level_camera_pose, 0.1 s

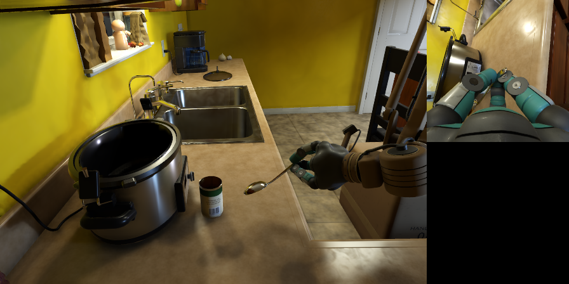R 185 335 557, -60 34 72, 27 94 -22, 1, tips 0 -13 120, 8 5 119, -9 5 119. Camera 446, -2 43 90, 100 5 0
R546584389440534572527594478001t500500500i500500500m500500500

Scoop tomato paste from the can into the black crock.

R546584389439534572525594477000t500514490i488493490m513493490
